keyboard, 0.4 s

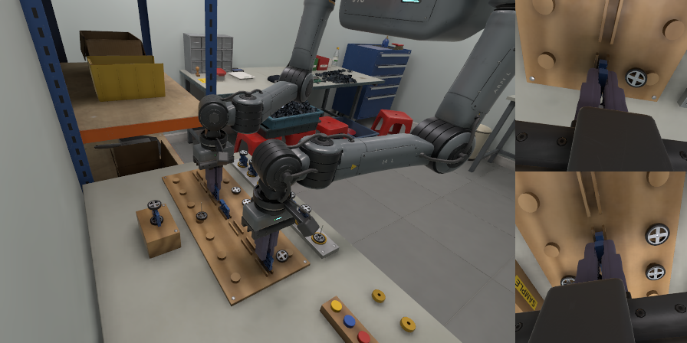R -82 434 599, 1 100 -2, 85 0 53, 8. L 54 434 381, 1 100 -2, 85 0 53, 8. Base. Camera 481, 5 53 84, 100 -9 0

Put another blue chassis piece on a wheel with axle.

R> d41 r35 w26 x3 L> d41 r35 w25 x3
